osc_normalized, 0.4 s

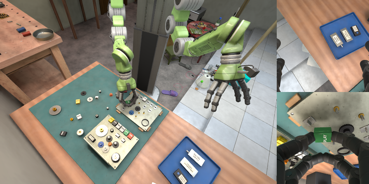R 543 83 923, 33 27 -91, -64 77 -1, 19, tips 18 -17 145, 18 18 145, -18 5 141, -18 -5 141. L 508 469 1120, 53 36 -77, 56 -83 0, 126, tips 18 74 147, 18 -74 147, -18 -74 147, -18 74 147. Base. Camera 886 219 1518, -58 -16 -80, -35 93 8

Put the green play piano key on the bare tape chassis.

[-0.286, 0.523, 0.020, -0.004, 0.002, 0.549, 0.92, 0.000, 0.000, 0.000, 0.000, 0.000, 0.000, 0.000, 0.000, 0.000, 0.000, 0.000, 0.000, 0.001, 0.002, -0.001, 0.000, 0.000, 0.000, -1.00, 0.000, 0.000, 0.000, 0.000, 0.000, 0.000, 0.000, 0.000, 0.000, 0.000, 0.000, 0.000, 0.000, 0.000, 0.000]
